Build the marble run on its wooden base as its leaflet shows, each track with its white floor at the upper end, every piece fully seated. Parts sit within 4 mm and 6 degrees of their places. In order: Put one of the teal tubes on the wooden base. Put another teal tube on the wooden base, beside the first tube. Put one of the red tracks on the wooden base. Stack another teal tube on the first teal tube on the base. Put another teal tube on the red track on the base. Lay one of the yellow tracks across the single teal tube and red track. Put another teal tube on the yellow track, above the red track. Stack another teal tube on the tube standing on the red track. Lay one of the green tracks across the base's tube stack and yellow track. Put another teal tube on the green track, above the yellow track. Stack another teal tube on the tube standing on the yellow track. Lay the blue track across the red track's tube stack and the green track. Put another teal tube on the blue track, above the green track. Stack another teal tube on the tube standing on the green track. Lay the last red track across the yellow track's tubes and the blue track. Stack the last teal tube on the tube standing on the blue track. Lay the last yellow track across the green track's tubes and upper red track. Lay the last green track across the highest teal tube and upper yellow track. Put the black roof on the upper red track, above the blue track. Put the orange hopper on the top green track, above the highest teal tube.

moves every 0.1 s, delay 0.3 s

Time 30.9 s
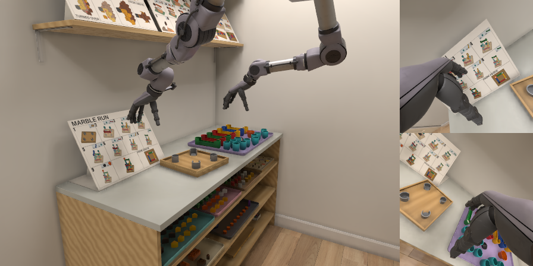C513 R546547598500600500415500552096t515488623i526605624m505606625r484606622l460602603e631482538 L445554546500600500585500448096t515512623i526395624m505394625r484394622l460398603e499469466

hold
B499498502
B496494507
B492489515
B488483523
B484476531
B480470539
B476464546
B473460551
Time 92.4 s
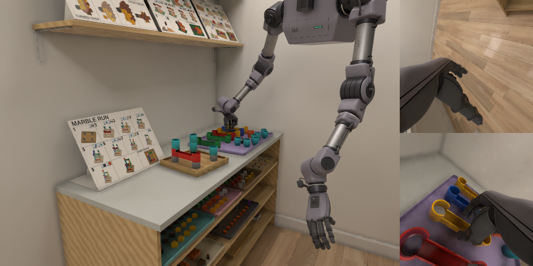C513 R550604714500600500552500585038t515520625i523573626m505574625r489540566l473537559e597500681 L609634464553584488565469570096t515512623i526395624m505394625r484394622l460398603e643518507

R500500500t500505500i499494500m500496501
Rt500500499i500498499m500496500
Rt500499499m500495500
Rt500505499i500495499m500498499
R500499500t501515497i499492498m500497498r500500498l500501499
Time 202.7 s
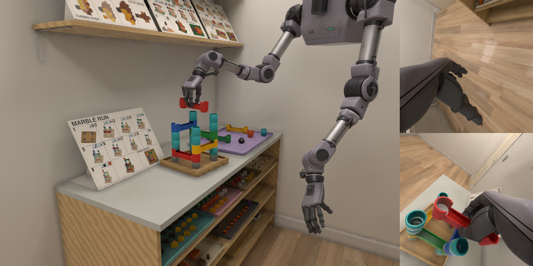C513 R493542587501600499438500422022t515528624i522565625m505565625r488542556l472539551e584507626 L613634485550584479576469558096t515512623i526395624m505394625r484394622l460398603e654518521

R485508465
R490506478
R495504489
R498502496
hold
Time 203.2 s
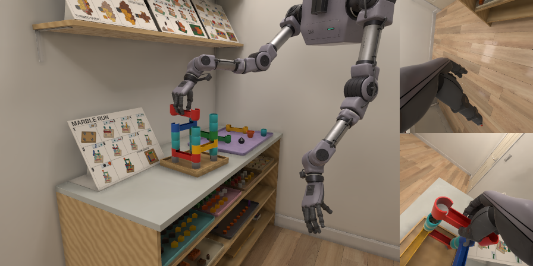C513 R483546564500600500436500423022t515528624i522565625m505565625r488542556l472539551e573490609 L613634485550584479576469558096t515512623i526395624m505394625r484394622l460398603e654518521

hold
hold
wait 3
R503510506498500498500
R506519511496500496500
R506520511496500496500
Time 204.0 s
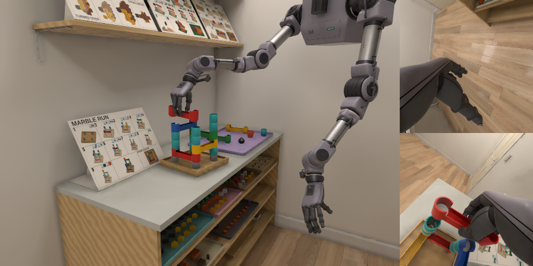C513 R483547563500600500436499423022t515528624i522565625m505565625r488542556l472539551e573489608 L613634485550584479576469558096t515512623i526395624m505394625r484394622l460398603e654518521

R502514505
R500509500
R500508499
R500506499
R500505500
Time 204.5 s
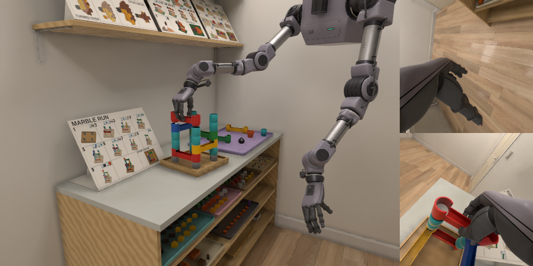C513 R485554567504600495436499423022t515528624i522565625m505565625r488542556l472539551e572491612 L613634485550584479576469558096t515512623i526395624m505394625r484394622l460398603e654518521

hold
hold
hold
R500502500t501514496i499491498m500494498r500501500l500501500
Rt500505499i500497499m500498499r500501500
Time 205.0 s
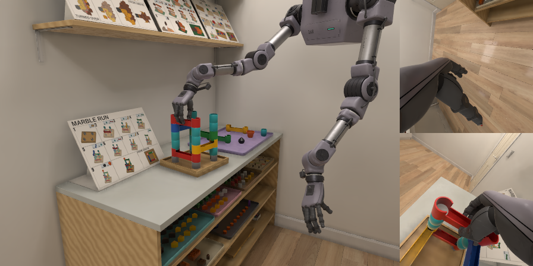C513 R485557566504600495436499423022t515528624i522565625m505565625r488542556l472539551e572490611 L613634485550584479576469558096t515512623i526395624m505394625r484394622l460398603e654518521

R500502500t500499500i500501500m500501500r500499500l500499500
Rr500499500l500499500
Ri500501500m500501500
Rt500499500i500501500m500501500
Rt500497500i500503500m500503500
Rt500493500i501507500m500507500r500499503l500499502
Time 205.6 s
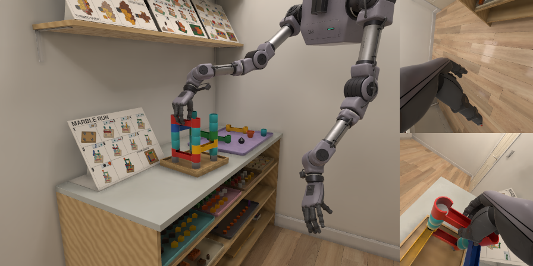C513 R485557566504600495436499423025t515526624i522566625m505566625r488542556l472539551e571490611 L613634485550584479576469558096t515512623i526395624m505394625r484394622l460398603e654518521

Rr500499505l500499505
Rt500496500r500499507l500500506
R500499500r500499506l500499505
R500493500r500499505l500499504
R500485500t500499500i500501500m500501500
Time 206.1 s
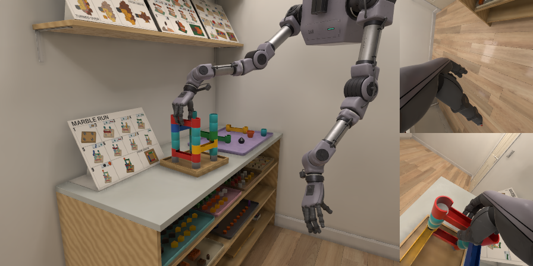C513 R485558566504600495436499423038t515520624i523573626m505573625r488541560l473538554e571490611 L613634485550584479576469558096t515512623i526395624m505394625r484394622l460398603e654518521

R502476504500503500500t500496500i500504500m500504500
R504471511500506500500t500495500i500505500m500505500
R509478522501511500500
R512488531502516501500
R515496535503519501500
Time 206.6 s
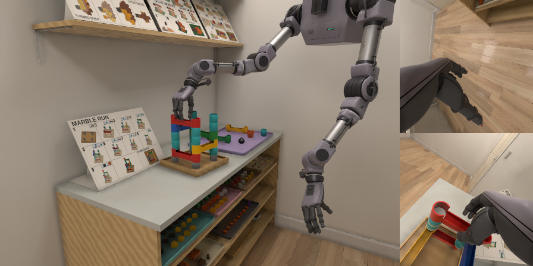C513 R485550567503600495434498425044t515518624i523576626m505576625r489540566l473537559e574492612 L613634485550584479576469558096t515512623i526395624m505394625r484394622l460398603e654518521

R515499535503519501500
R514499535503519500500
R514499537503520500500
R514499537503520500500
R514500536502519500500
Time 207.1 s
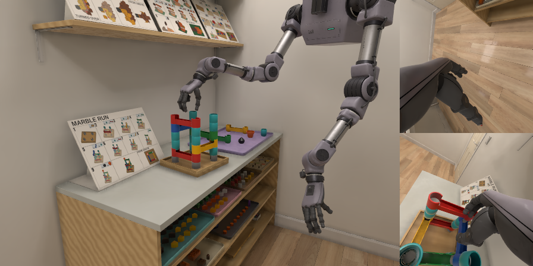C513 R492545583500600498415499447050t515515624i523579626m505579625r489540566l473537559e587505616 L613634485550584479576469558096t515512623i526395624m505394625r484394622l460398603e654518521

R514500536501519500500
R514501535500519500500
R513504535500519500500
R513509535501519500500
R514517537501519499500
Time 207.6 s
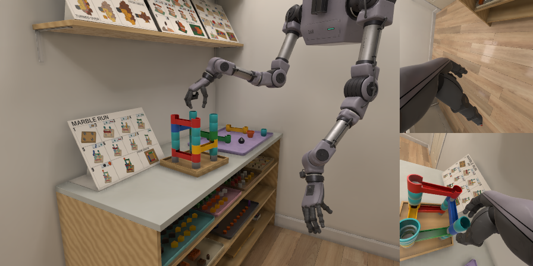C513 R499545602500600500402500479050t515515624i523579626m505579625r489540566l473537559e599513622 L613634485550584479576469558096t515512623i526395624m505394625r484394622l460398603e654518521

R515525536500519499500
R514530536500519500500
R514532535501519500500
R514532536501519500500
R514532536500519500500
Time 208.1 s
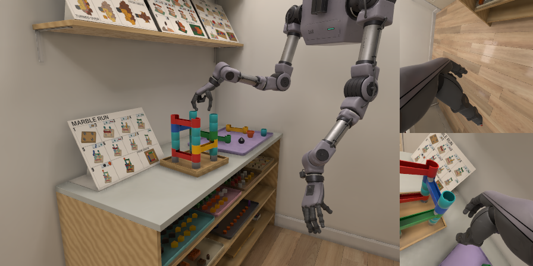C513 R506552620501600500401501512050t515515624i523579626m505579625r489540566l473537559e608518632 L613634485550584479576469558096t515512623i526395624m505394625r484394622l460398603e654518521

R514531536500519500500
R514531535501519500500
R514531535501519500500
R515532536500519500500
R514531536500519500500
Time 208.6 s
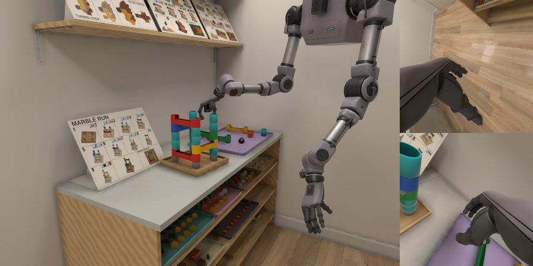C513 R513569638500600500411500545050t515515624i523579626m505579625r489540566l473537559e615520642 L613634485550584479576469558096t515512623i526395624m505394625r484394622l460398603e654518521

R514531535501518500500
R511525528501515500500
R508518520500511500500
R504509511500506500500
R502503504
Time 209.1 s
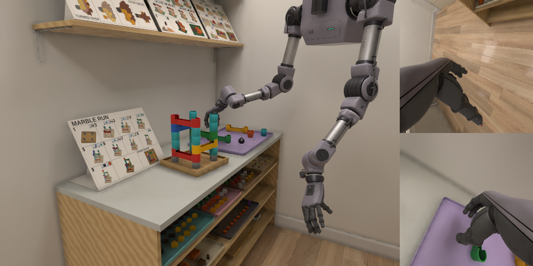C513 R521584656500600500430500571050t515515624i523579626m505579625r489540566l473537559e617520651 L613634485550584479576469558096t515512623i526395624m505394625r484394622l460398603e654518521

hold
hold
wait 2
B498501496
B490501486
B479502470
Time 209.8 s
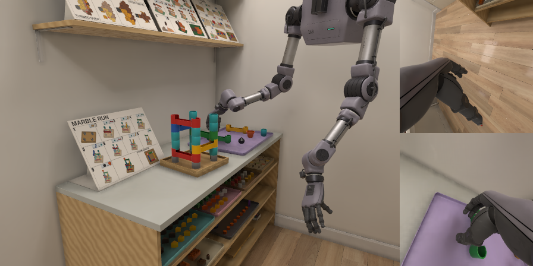C513 R522588660500600500435500576050t515515624i523579626m505579625r489540566l473537559e617520653 L613634485550584479576469558096t515512623i526395624m505394625r484394622l460398603e654518521

B468503454
B459505441
B452506430
B448507425
B448508423
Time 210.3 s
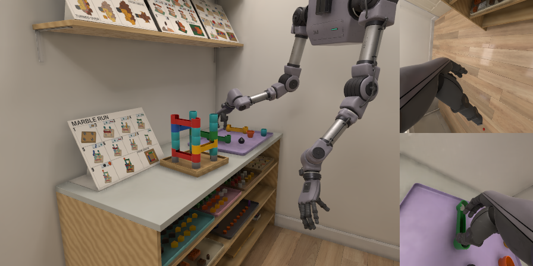C513 R538588675501600500443500582050t515515624i523579626m505579625r489540566l473537559e628520657 L612634492548584475581469550096t515512623i526395624m505394625r484394622l460398603e655518523

B450508427
B456506435
B463505445
B471503458
B482502475
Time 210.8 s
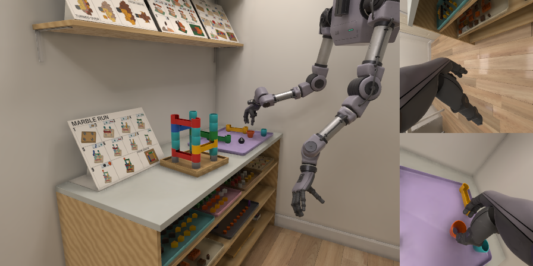C513 R588588707501600500466500594050t515515624i523579626m505579625r489540566l473537559e671520667 L613634511540584463591469528096t515512623i526395624m505394625r484394622l460398603e662518530

B493501490
hold
hold
hold
hold
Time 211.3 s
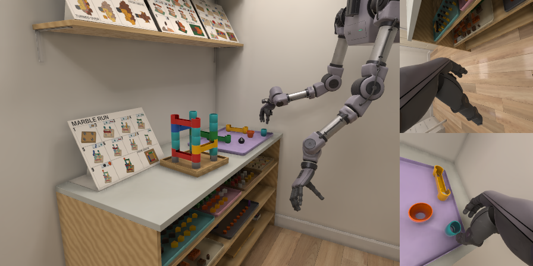C513 R610588716500600500476500597050t515515624i523579626m505579625r489540566l473537559e692520667 L614634519535584459593469518096t515512623i526395624m505394625r484394622l460398603e666518533

hold
hold
R501507502
R502514503500501500500
R502512503
hold
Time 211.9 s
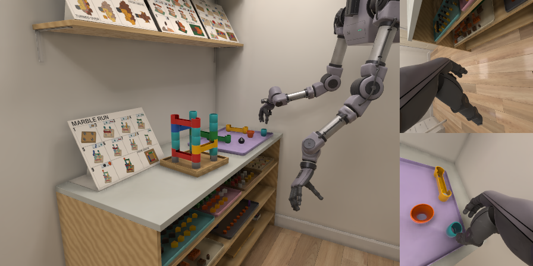C513 R610588716501600500476500597050t515515624i523579626m505579625r489540566l473537559e692520667 L614634519536584459593469518096t515512623i526395624m505394625r484394622l460398603e666518533

hold
hold
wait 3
R500513501500500501500
R500525502
R500527501
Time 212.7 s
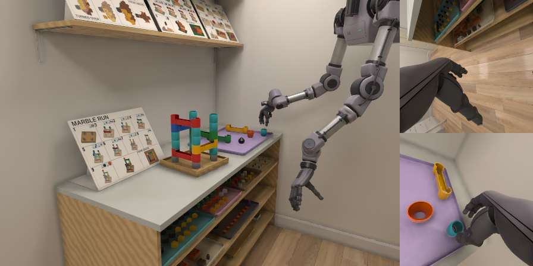C513 R611592717501600500477500597050t515515624i523579626m505579625r489540566l473537559e691520667 L614634519536584459593469518096t515512623i526395624m505394625r484394622l460398603e666518533

R499521500t500503500i500498500m500499500
R499515500t500507500i500495500m500495500
R500510500t500506500
Rt500505500i499495500m500495500
Rt500504500i499494500m500495500
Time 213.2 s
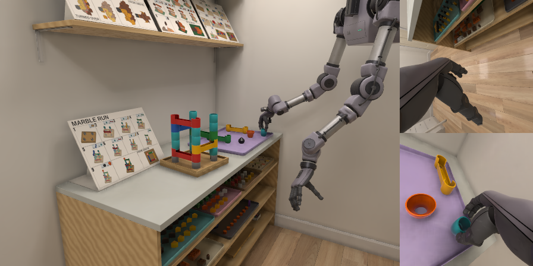C513 R611602718500600500477500597048t515516624i523578626m505579625r489540566l473537559e687520667 L614634519536584459593469518096t515512623i526395624m505394625r484394622l460398603e666518533

Rt500504500i499494500
Rt500499500i500499500m500495500
Rt501504499i500497499m500499500
Rt501512497i500494498m500496498r500501498l500501498
R500499500t501517496i499492498m500496498r500500497l500500497
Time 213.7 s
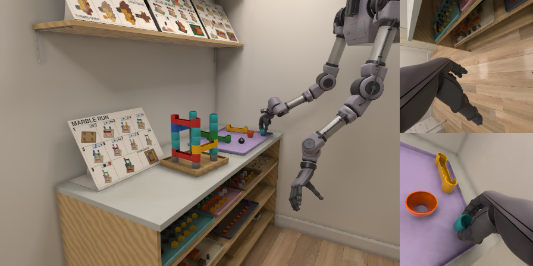C513 R611604718500600500477500597035t515521625i523571626m505572625r489540566l473537559e685519667 L614634519536584459593469518096t515512623i526395624m505394625r484394622l460398603e666518533

R500494500t501515497m500495498
R500486500r500500497l500500498
R500475500m500494498r500500497l500500498
R500464500t502515497i499492498l500500498
R496456497500498500500t502516496i499491498m500493498r500500497l500500498
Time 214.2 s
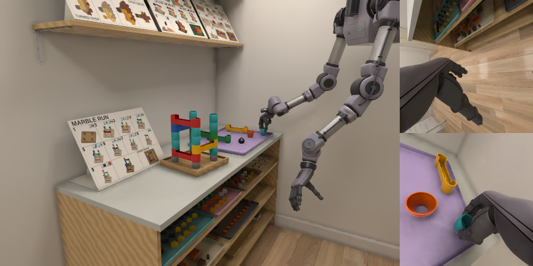C513 R611602718500600500477500597033t514523624i523571625m505571625r489540563l473537557e686519667 L614634519536584459593469518096t515512623i526395624m505394625r484394622l460398603e666518533

R490452493500494500500t502518496i499490498m500492498l500501498
R479454485500489500500t502520495i499489498r500501497l500501498
R471462479500485499500l500501498
R465465475500482499500t502519495l500501498
R465466475499481500500m500491497r500501499
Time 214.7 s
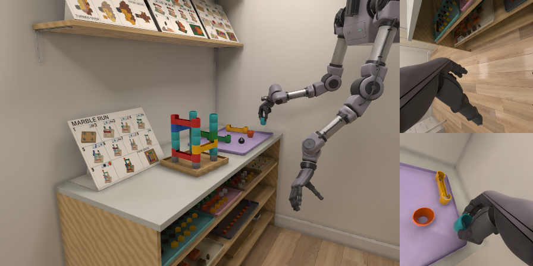C513 R608582716499600500472499596032t515523624i523570625m505571625r489540559l473538554e693520668 L614634519536584459593469518096t515512623i526395624m505394625r484394622l460398603e666518533

R465466475499481500500
R465466475500481500500
R466467476500482500500r500501499l500501499
R467468475500482501500
R467467476500482501500
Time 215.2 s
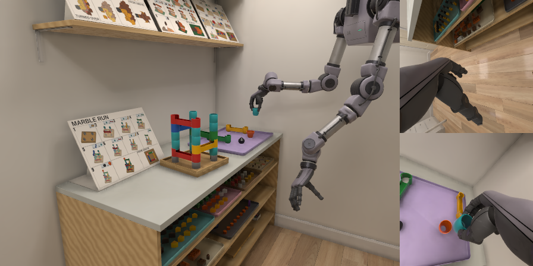C513 R589562702500600500440500580032t514524624i523570626m505571625r488542556l472539551e683520661 L614634519536584459593469518096t515512623i526395624m505394625r484394622l460398603e666518533

R466467475500482500500
R466467476500482500500
R466467475499481500500
R466467475499481500500
R467467476500482500500
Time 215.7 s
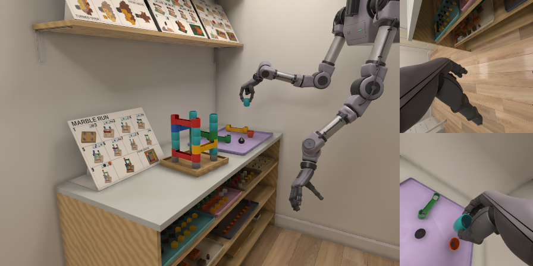C513 R574547691500600500420500560032t514524624i523570626m505571625r488543556l472540550e672517656 L614634519536584459593469518096t515512623i526395624m505394625r484394622l460398603e666518533

R473473480500486500500
R480480485500489500500
R491491493
R497497498
R500500499499500501500
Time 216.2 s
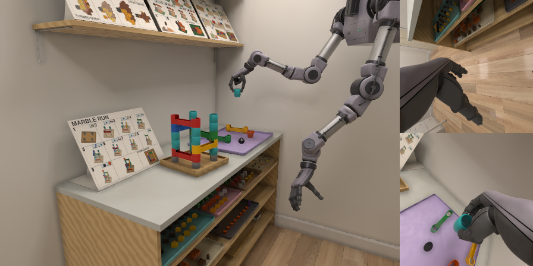C513 R558532679500600500406500534032t514524624i523570626m505571625r488543556l472540550e656510651 L614634519535584459593469518096t515512623i526395624m505394625r484394622l460398603e666518533

hold
hold
B501500501
B506500508
B515499522
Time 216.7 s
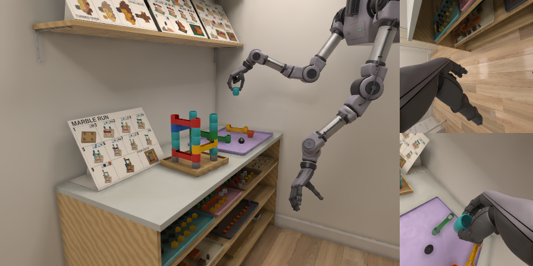C513 R556530678499600500405500531032t514524624i523570626m505571625r488543556l472540550e654508651 L614634519536584459593469518096t515512623i526395624m505394625r484394622l460398603e666518533

B527498539
B537498553
R498499500 B545499565
B550499572
B553499576
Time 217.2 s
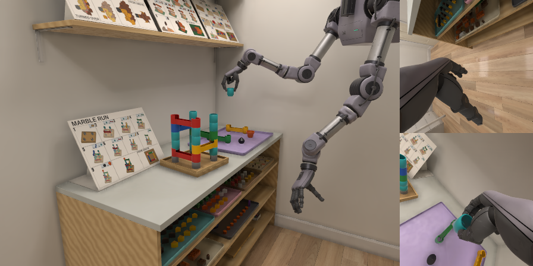C513 R544531668499600500403500524032t514524624i523570626m505571625r488543556l472540550e645508649 L613634513539584462592469525096t515512623i526395624m505394625r484394622l460398603e665518532

B552498574
B548499570
B542499562
R501500500500500500500 B533499549
B523499535
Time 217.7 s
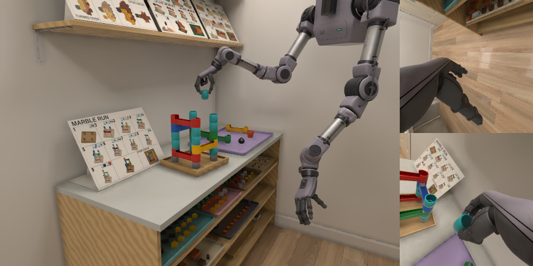C513 R506530627500600500400500499032t514524624i523570626m505571625r488543556l472540550e610508635 L611634495547584473583469547096t515512623i526395624m505394625r484394622l460398603e657518526

B511499517
hold
hold
hold
hold
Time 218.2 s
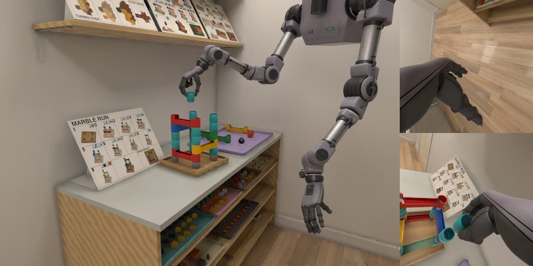C513 R490530602500600500401500485032t514524624i523570626m505571625r488543556l472540550e589508621 L613634485550584479576469558096t515512623i526395624m505394625r484394622l460398603e654518521

hold
hold
R499507499
R498513498
R499512499
hold
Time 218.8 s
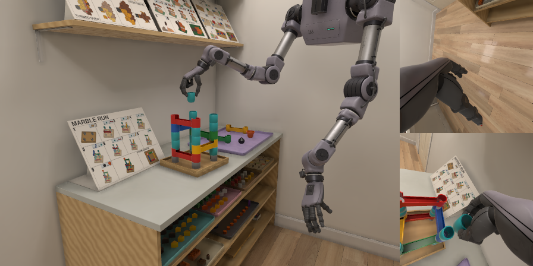C513 R491530603500600500401500486032t514524624i523570626m505571625r488543556l472540550e590508622 L613634486550584479576469557096t515512623i526395624m505394625r484394622l460398603e654518521

Rt503519495i499489497
hold
hold
hold
hold
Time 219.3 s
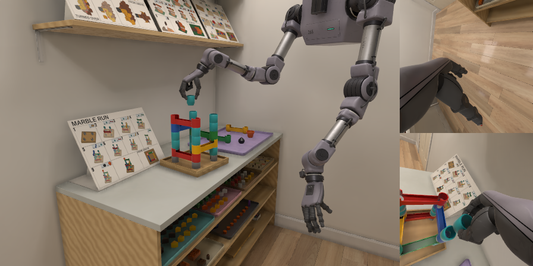C513 R491534602500600500401500486032t515524624i523570626m505571625r488543556l472540550e590509622 L613634486550584479576469558096t515512623i526395624m505394625r484394622l460398603e654518521

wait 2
R505509498500500499500
R510518497
R509520498
R504514499
R499509500
R499508500
